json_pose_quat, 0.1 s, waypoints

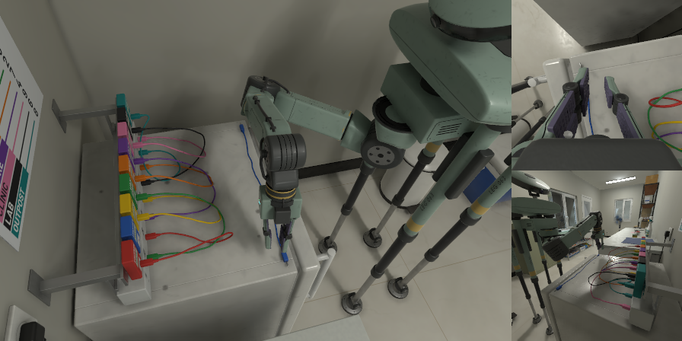R 585 182 86, 5 25 -97, 98 -19 1, 22. Base. Camera 761 526 821, -20 -59 -78, -96 26 5
{"arm": {"position": [0.585, 0.182, 0.086], "rotation": [0.082, -0.763, -0.633, -0.102], "gripper": 0.022}, "base": [0.000, 0.000, 0.000]}

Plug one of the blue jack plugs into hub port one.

{"arm": {"position": [0.560, 0.199, 0.069], "rotation": [0.092, -0.713, -0.688, -0.093]}}
